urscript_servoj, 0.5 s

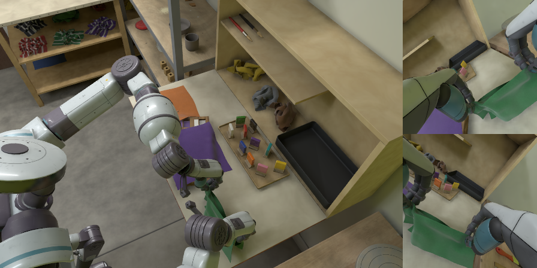R joints 112 73 -53 126 -108 87 -131, 657 -330 107, 0 1 -100, 100 0 0, 0, tips 24 53 151, 31 71 154, 6 66 152. L joints 139 18 -84 113 68 -97 93, 657 -136 104, 0 1 -100, -100 -1 0, 0, tips 23 -51 151, 30 -70 153, 7 -70 153. Torso joints 276. Base. Camera 418 -595 1088, 26 55 -80, 90 -43 0
servoj([1.9564, 1.2707, -0.9299, 2.1922, -1.8898, 1.5211, -2.2892]) # right
rq_move(255) # right
set_thumb([0.024, 0.053, 0.151]) # right
set_index([0.031, 0.071, 0.154]) # right
set_middle([0.006, 0.066, 0.152]) # right
servoj([2.4216, 0.3109, -1.4739, 1.9711, 1.1817, -1.7006, 1.6219]) # left
rq_move(255) # left
set_thumb([0.023, -0.051, 0.151]) # left
set_index([0.030, -0.070, 0.153]) # left
set_middle([0.007, -0.070, 0.153]) # left
set_torso([0.276])
set_base([0.000, 0.000, 0.0000])

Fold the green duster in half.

servoj([1.9203, 1.2114, -0.9593, 2.1084, -1.9653, 1.4772, -2.3214]) # right
set_thumb([0.025, 0.072, 0.142]) # right
set_index([0.029, 0.054, 0.147]) # right
set_middle([0.006, 0.062, 0.150]) # right
servoj([2.3844, 0.3133, -1.5121, 1.8916, 1.1237, -1.6338, 1.5594]) # left
set_thumb([0.024, -0.072, 0.142]) # left
set_index([0.029, -0.055, 0.147]) # left
set_middle([0.007, -0.064, 0.150]) # left
set_torso([0.278])
set_base([0.000, 0.000, -0.0002])
